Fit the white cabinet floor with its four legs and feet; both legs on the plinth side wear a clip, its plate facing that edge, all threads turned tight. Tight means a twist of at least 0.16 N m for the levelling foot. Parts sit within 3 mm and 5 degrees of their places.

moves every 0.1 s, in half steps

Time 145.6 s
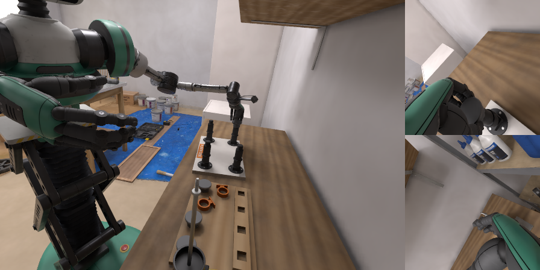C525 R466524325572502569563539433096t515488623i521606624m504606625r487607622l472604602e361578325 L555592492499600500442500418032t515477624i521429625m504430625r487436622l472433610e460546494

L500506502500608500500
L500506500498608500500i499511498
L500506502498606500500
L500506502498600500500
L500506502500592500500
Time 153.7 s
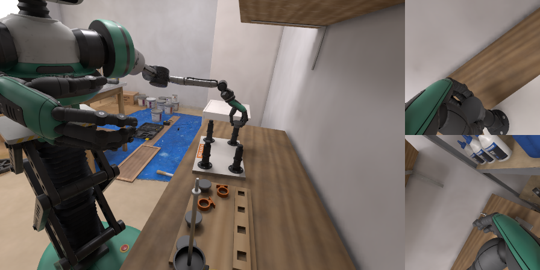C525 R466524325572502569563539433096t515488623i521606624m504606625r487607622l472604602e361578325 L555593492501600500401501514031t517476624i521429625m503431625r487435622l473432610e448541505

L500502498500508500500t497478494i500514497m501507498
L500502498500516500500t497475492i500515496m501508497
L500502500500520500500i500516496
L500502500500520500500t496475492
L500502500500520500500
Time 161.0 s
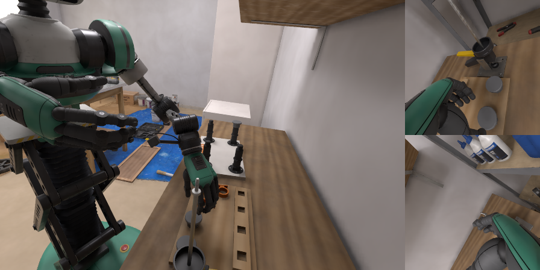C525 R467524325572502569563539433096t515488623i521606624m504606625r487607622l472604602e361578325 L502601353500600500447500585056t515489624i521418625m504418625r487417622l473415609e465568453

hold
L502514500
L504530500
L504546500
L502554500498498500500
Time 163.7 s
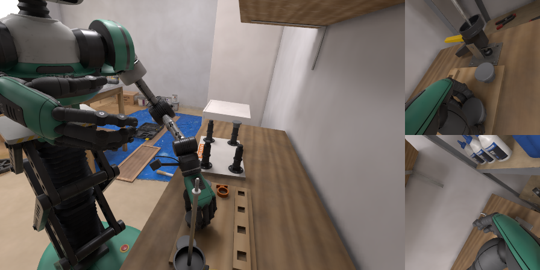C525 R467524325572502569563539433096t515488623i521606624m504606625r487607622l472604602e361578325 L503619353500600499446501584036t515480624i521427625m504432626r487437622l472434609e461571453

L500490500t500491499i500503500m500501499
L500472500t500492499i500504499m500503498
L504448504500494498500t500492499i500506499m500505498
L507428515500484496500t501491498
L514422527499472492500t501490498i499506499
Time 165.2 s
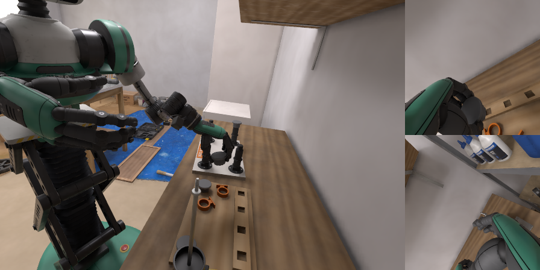C525 R466524325572502569563539433096t515488623i521606624m504606625r487607622l472604602e361578325 L521580384528596496404528498031t515477623i521429625m504432625r487435622l472433609e455574459

L553464589492464501500e508488523
L556474595495474508500
L558480595499484512500
L560488595503494516500
L560494595504500520500
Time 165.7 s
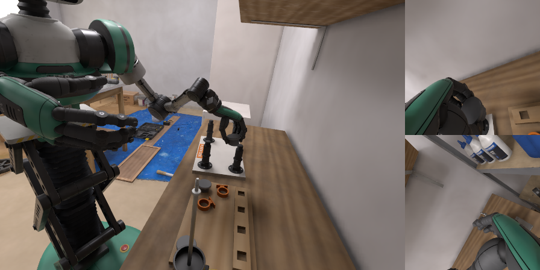C525 R467524325572502569563539433096t515488623i521606624m504606625r487607622l472604602e361578325 L536575409519598498403518482031t515477623i521429625m504432625r487435622l472433609e457570467

L557498591504506522500
L553502585504510522500e519472536
L544502570502512518500
L532502549503510514500
L518500528501506508500t500487498m501507498
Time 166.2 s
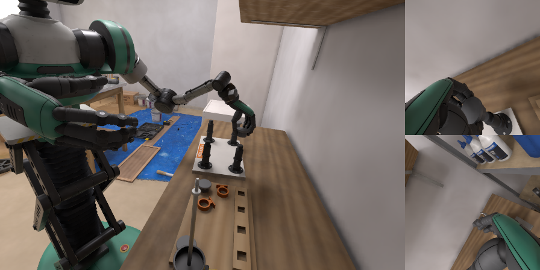C525 R467524325572503569563539433096t515488623i521606624m504606625r487607622l472604602e361578325 L547576427501600500400501490031t515477624i521429625m504432625r487435622l472433609e462563474

L507500513
hold
hold
hold
L500520498
L502538498
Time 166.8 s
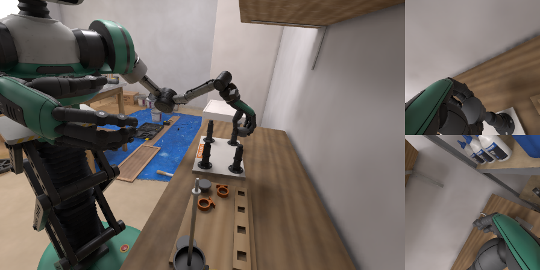C525 R467524325572502569563539433096t515488623i521606624m504606625r487607622l472604602e361578325 L547577428501600500400501491032t515477624i521429625m505432625r487435622l472433609e462563475

L502544500
L500540500
L500534500
L500526500
L500522500
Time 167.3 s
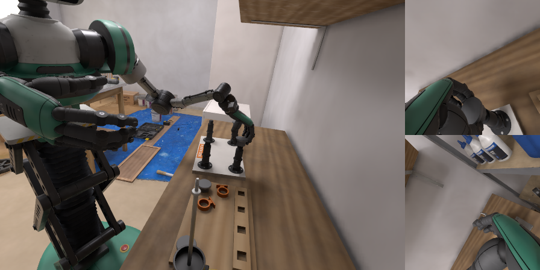C525 R467524325572503569563539433096t515488623i521606624m504606625r487607622l472604602e361578325 L548587428501600500400501491032t515477624i521429625m505432625r487435622l472433609e458566475

L498520500
L500512500
hold
L500504500
hold
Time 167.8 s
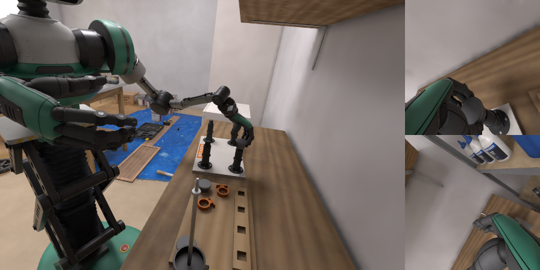C525 R466524325572502569563539433096t515488623i521606624m504606625r487607622l472604602e361578325 L548590428501600500400501491032t514478624i521429625m505432625r487435622l472433609e457566475

L500504500500502502500
L500504500500508502500t502485497i499508499
L500502500500518500500
L498502500500534500500
L498502500502552502500
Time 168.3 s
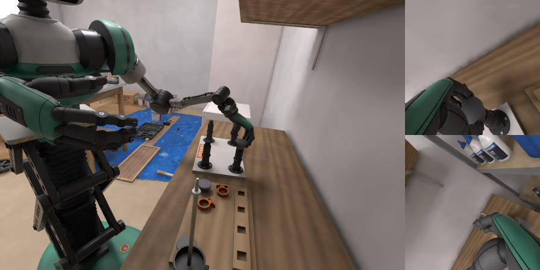C525 R466524325572502569563539433096t515488623i521606624m504606625r487607622l472604602e361578325 L548590428502600500400502504032t516478624i521429625m504432625r487435622l472433609e456565477

L500504500502572502500
L500504500500588502500
L500504500500594502500t499485497
L500504500500596502500
L498504498500596502500
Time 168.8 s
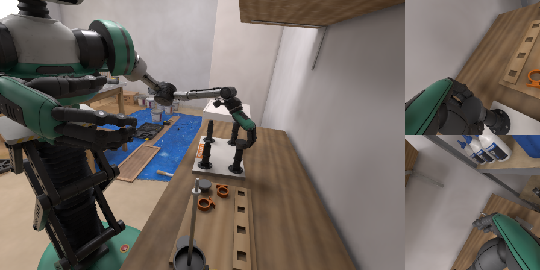C525 R466524325572502569563539433096t515488623i521606624m504606625r487607622l472604602e361578325 L548590427501600500431501572032t515477624i521429625m504432625r487435622l472433609e460557485

L498504498500596502500
L498504500502596502500
L500504500502598500500
L498504500502598500500
L498504500502594502500
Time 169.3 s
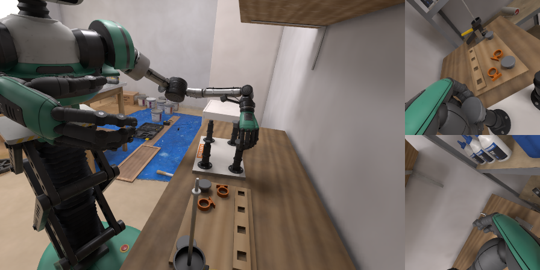C525 R466524325572502569563539433096t515488623i521606624m504606625r487607622l472604602e361578325 L548591427502600499511500599032t515477624i521429625m504432625r487435622l472433609e475549474

L498504500502582502500
L498504502502564500500
L498504502502536500500
hold
L500504502502504500500
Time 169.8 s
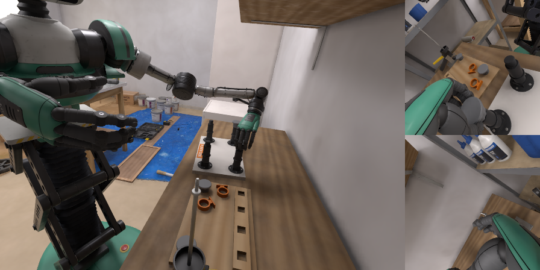C525 R466524325572502569563539433096t515488623i521606624m504606625r487607622l472604602e361578325 L548591427501600499554501584032t515477624i521429625m504432625r487435622l472433609e484542462

hold
hold
L500500500500500500500
hold
hold
hold
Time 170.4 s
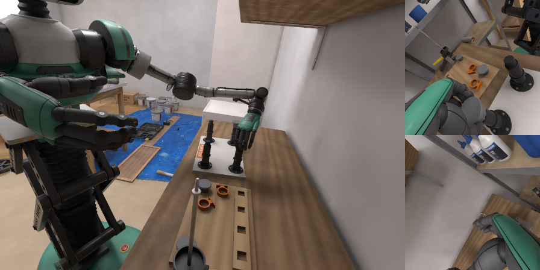C525 R466524325572502569563539433096t515488623i521606624m504606625r487607622l472604602e361578325 L548590427501600498554501584032t515477624i521429625m504432625r487435622l472433609e484542462

L500500500500500500500
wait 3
Lt500487497
L500502502502498500500t500494499i500504499m500503499
L500504502504496500500t500501500i500499500m500499500
L500504502504494500500r500499500l500499500
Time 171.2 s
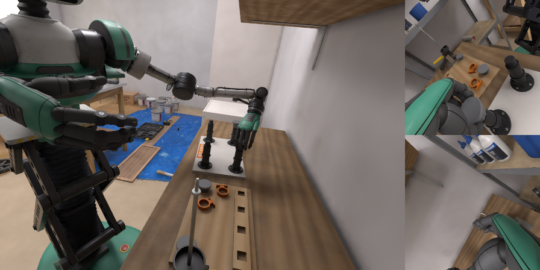C525 R466524325572502569563539433096t515488623i521606624m504606625r487607622l472604602e361578325 L548591427501600499553500585034t515479624i521428625m504431625r487435622l472433609e484542462

L500504502502490500500t500501500i500498500m500498500r500498500l500498500
L500502502500478500500t500502500i500498500m500498500r500497500l500497500
L500500500500464500500t500503500i500496500m500497500r500496500l500496500
L498496500500438500500t500505500i500495500m500492500r500490500l500489500
L500494502500414500500r500489500l500490500
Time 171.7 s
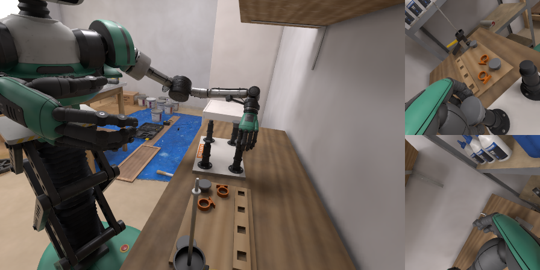C525 R467524325572502569563539433096t515488623i521606624m504606625r487607622l472604602e361578325 L548591427501600501518499598044t514483624i521423625m504424625r487427622l472424609e478547470

L498494502498400500500l500493500
L498494500498398500500l500497500
L500496500498402500500
L500496498498404500500e451518538
L500496498498406500500
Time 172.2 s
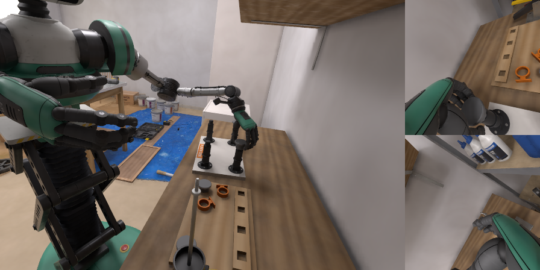C525 R466524325572502569563539433096t515488623i521606624m504606625r487607622l472604602e361578325 L548590427500600500434500575048t515484624i521422625m504421625r487421622l472419609e462553487

L500496500498408500500
L500498500500406500500e483530485
L500500500500402502500
L500500498500400502500
L500502500500398500500
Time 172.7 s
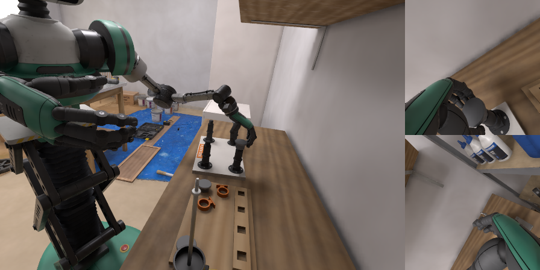C525 R466524325572503569563539433096t515488623i521606624m504606625r487607622l472604602e361578325 L548589427500600499400500498048t515484624i521422625m504421625r487421622l472419609e459560482

L500502500500398500500
L500500500500400502500
L500500498500416502500
L498500498502436502500
L498500498502464502500
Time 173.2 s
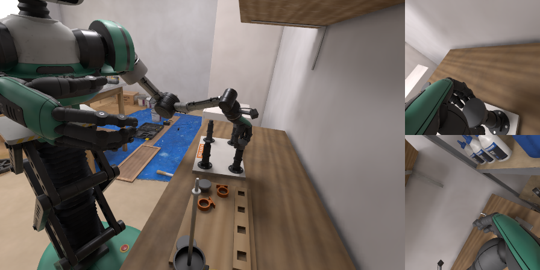C525 R467524325572502569563539433096t515488623i521606624m504606625r487607622l472604602e361578325 L548589427501600499428500431048t514485624i521422625m504421625r487421622l472419609e465566463

hold
hold
hold
hold
Lt501497500i500502500m500502500r500503500l500502500
L500500500502502502500t501495500i500505500m500505500r500505500l500505500
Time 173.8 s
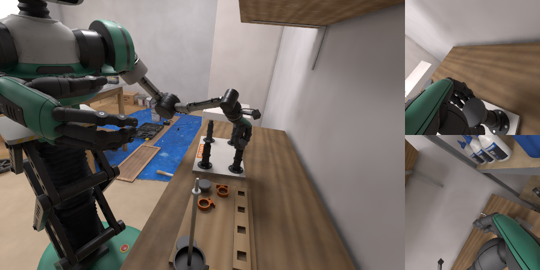C525 R467524325572502569563539433096t515488623i521606624m504606625r487607622l472604602e361578325 L548590427501600500429500429046t515484624i521423625m504423625r487423622l472420609e466566462

Lr500505500
L500500500500502502500t500501500i500504500m500505500r500505500l500505500
Li500504500m500505500r500506500l500505500
L500500500500504500500i500499500m500505500r500506500l500505500
L500500500m500505500r500506500l500505500
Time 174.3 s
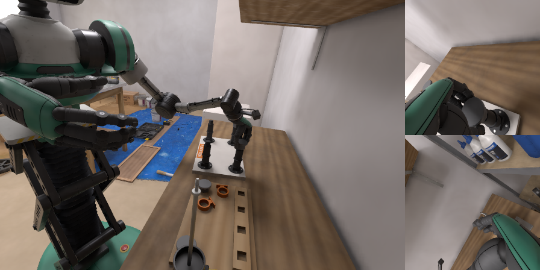C525 R467524325572503569563539433096t515488623i521606624m504606625r487607622l472604602e361578325 L548590427499600500427500431040t515484624i521426625m504431625r487432622l472429609e466565462

L500500500500504500500m500505500r500506500l500505500
L500500500500506500500m500505500r500506500l500505500
L500502500500512500500t500493500i500503500m500501500r500499500l500501500
L500504500500528500500t501487499i500506500m500501499
L500504500500548500500t501490499i500504500
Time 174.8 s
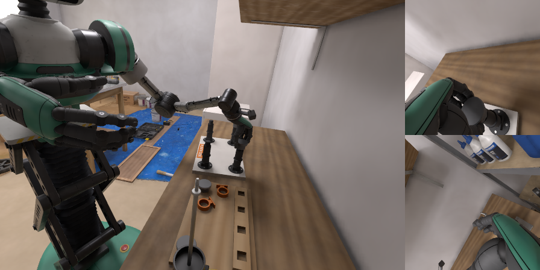C525 R466524325572502569563539433096t515488623i521606624m504606625r487607622l472604602e361578325 L548590427500600501417500444034t516479624i521428625m504432625r487434622l472432609e465565465

L502504502498576500500t500494499m500502499
L504504502498600502500t500494499i500504499m500504499e473474588
L502504500500612500500t500493499i500505499
L502502498498614500500t499491499i500505499
L502502498498612500500t500489498i500506499m500504499
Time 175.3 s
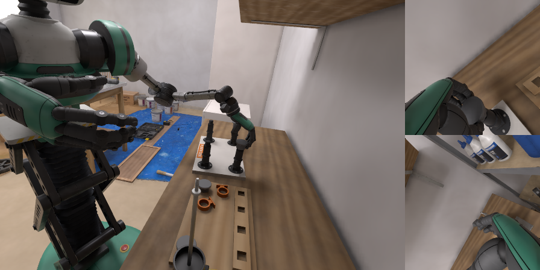C525 R466524325572502569563539433096t515488623i521606624m504606625r487607622l472604602e361578325 L548591428499600501405499532033t515478624i521428625m504433625r487434622l472432609e459558484

L502502498498610500500t500488498i500507499
L500502498498608500500
L500502498498608502500t500486497i499510498m501508498r500503500l500503500e540478477
L500502498498608502500
L500504498498612502500
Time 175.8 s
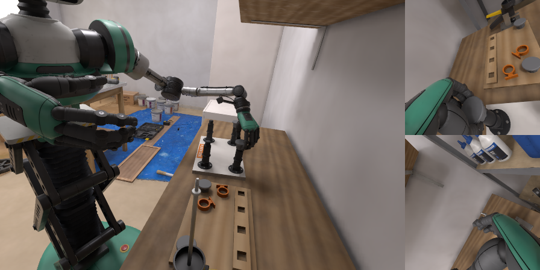C525 R466524325572503569563539433096t515488623i521606624m504606625r487607622l472604602e361578325 L549591427499600500475500597031t515477624i521429625m504434625r487436622l472435609e468550483

L498504500500614500500
L498504500500610500500
L496504500500590500500
L496504500502566500500
L498502502502538500500
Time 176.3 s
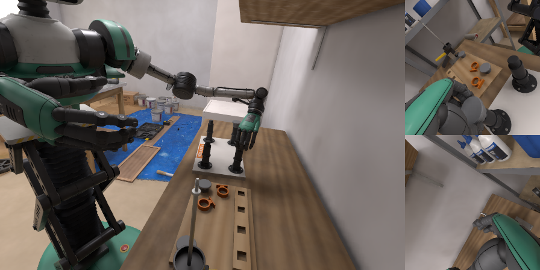C525 R467524325572502569563539433096t515488623i521606624m504606625r487607622l472604602e361578325 L548591426500600499552501585031t515478624i521429625m504434625r487436622l472435609e484541463

hold
hold
Lt499487498i500508499m500506499
Lt500490498i500506499m500505499
L500502502502498500500t500497500i500502500m500502500
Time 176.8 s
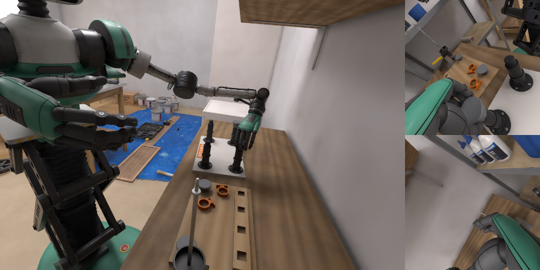C525 R466524325572502569563539433096t515488623i521606624m504606625r487607622l472604602e361578325 L548591427499600499554501584032t515478624i521429625m503434625r487436622l472435609e485540460

L500504502502494500500t501500500i499500500m501500500r500499500l500499500
L500504502502492500500t501501500i500499500m500499500r500498500l500498500
L500502502502490500500t501501500i500498500m500498500r500497500l500497500
L500502502500478498500t500502500i500497500m500497500r500497500l500497500
L500500500500462498500t500505500i500494500m500492500r500493500l500493500
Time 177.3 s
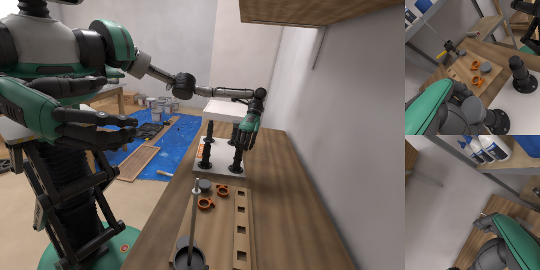C525 R467524325572502569563539433096t515488623i521606624m504606625r487607622l472604602e361578325 L548592427500600500543500590038t515481624i521426625m504430626r487433622l472431609e483542464

L500498502500436500500t500505500i500496500m500490500r500489500l500488500
L500496502500412500500t500503500m500493500r500489500l500489500
L498496502500400500500
L498494500500398500500
L500494500500402498500i500499500
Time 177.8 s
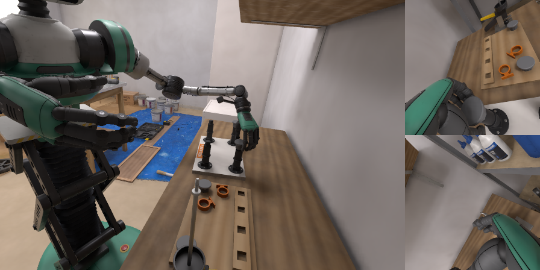C525 R466524325572502569563539433096t515488623i521606624m504606625r487607622l472604602e361578325 L548591427499600501463499593047t515485624i521422625m504422626r487421622l472419609e469549483

L500496500498406498500e452510544
L498498500498408500500
L498498500500410500500
L500498498500408500500e487526491
L500500498500404500500
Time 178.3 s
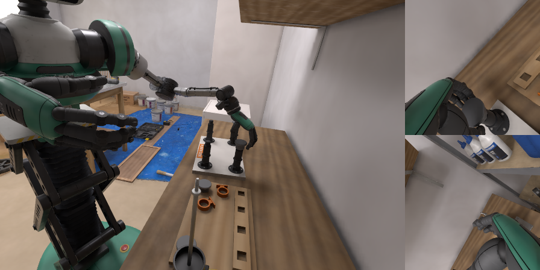C525 R466524325572502569563539433096t515488623i521606624m504606625r487607622l472604602e361578325 L548590427499600500406499535048t515485624i521422625m504422626r487421622l472419609e460552489

L500502500500398500500
L502498500500396500500
L500500498502396500500
L500500498502400502500
L498498498502414502500
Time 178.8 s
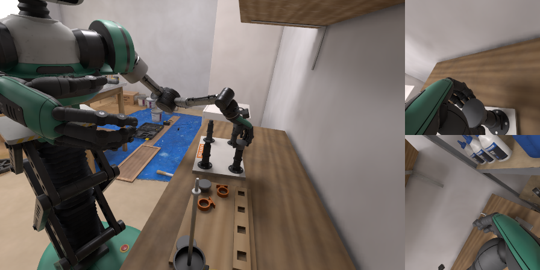C525 R467524325572503569563539433096t515488623i521606624m504606625r487607622l472604602e361578325 L548590427500600499415500447048t515485624i521422625m504422626r487421622l472419609e465562473

L498498496502436502500
L498500498502464502500
hold
hold
hold
L500500500500500500500
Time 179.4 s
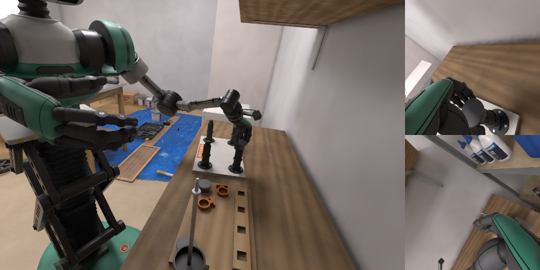C525 R467524325572502569563539433096t515488623i521606624m504606625r487607622l472604602e361578325 L548590427500600500429500429048t515485624i521422625m504422626r487421622l472419609e468563464

Lt500497500i500503500m500503499r500503500l500502500
Lt500495500i500505500m500506499r500505500l500504500
L498500500500502500500t500499500i500505500m500505500r500505500l500504500
L500500500500504500500t500501500i500505500m500504500r500506500l500504500
Li500505500m500504500r500506500l500504500
L500500500500502500500i500505500m500505500r500506500l500505500
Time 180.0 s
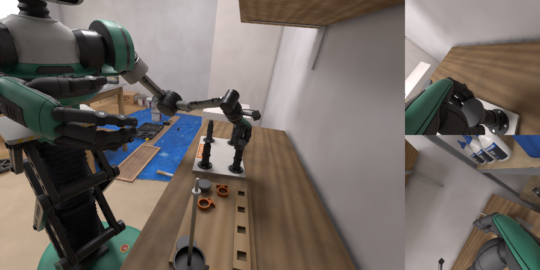C525 R467524325572502569563539433096t515488623i521606624m504606625r487607622l472604602e361578325 L548590427500600500428500430041t515484624i521429625m504429625r487429622l472425609e468563464

L500500500500504500500i500502500m500505500r500506500l500505500
Li500499500m500505500r500506500l500505500
L498500500500504500500i500499500m500505500r500506500l500505500
L498500500500506500500t501493500i500504500m500501500r500502500l500505500
L500502500500512500500t501488499i500507499m500501499
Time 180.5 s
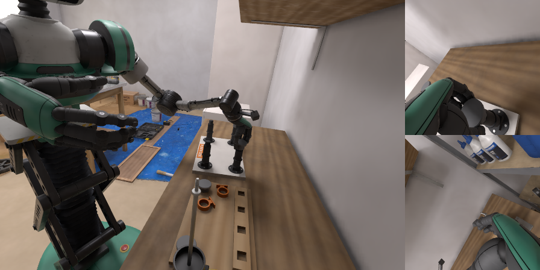C525 R467524325572502569563539433096t515488623i521606624m504606625r487607622l472604602e361578325 L548590427500600500426500433038t515484624i521430626m504434626r487438622l472433609e467563465

L500504500500528500500t500491499i500505499
L500504500500546500500t500491499i500505499m501502499
L502504500500572500500t500490499i500506499m501503499
L502504500498592500500t500489498i500508498
L502504500498602502500t500487498m500504499e475460584
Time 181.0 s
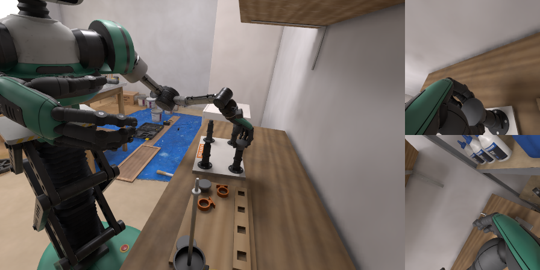C525 R466524325572502569563539433096t515488623i521606624m504606625r487607622l472604602e361578325 L548591427500600500402500478034t515481624i521431625m504433625r487437622l472435609e462560478

L502504500500604500500t500486498i500509498
L502504500500604500500t500486498m500505499
L500504500500602500500i499510498
L500504500498598502500
L500504500498594502500e525482492
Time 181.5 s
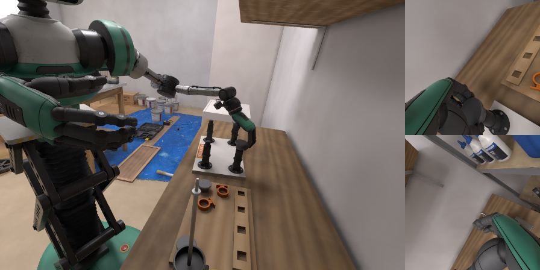C525 R466524325572502569563539433096t515488623i521606624m504606625r487607622l472604602e361578325 L548591427500600501424499565033t515480624i521431625m504433625r487437622l472435609e462549491

L500504500498594500500
L500504500500598500500
L500506502500602502500
L498506502500604502500
L498506500500604502500
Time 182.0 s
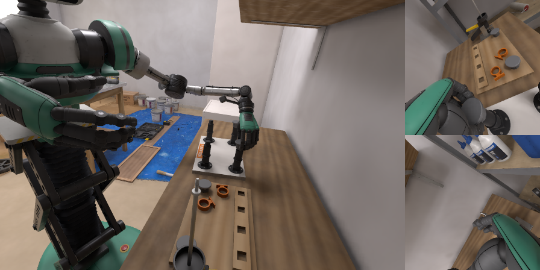C525 R466524325572502569563539433096t515488623i521606624m504606625r487607622l472604602e361578325 L548591427500600500503500600032t515479624i521431625m504433625r487437622l472435609e474546478

L498506502502602500500
L498506502502588500500
L498506502502566502500
L498504502502536502500
L498504502502514500500
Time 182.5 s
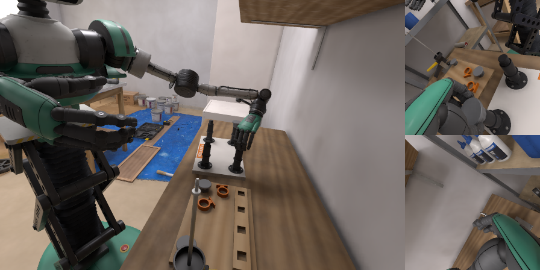C525 R466524325572502569563539433096t515488623i521606624m504606625r487607622l472604602e361578325 L548591427500600499564501577032t515479624i521431625m504434625r487437622l472435609e487538458

hold
hold
L500500500500500500500
hold
hold
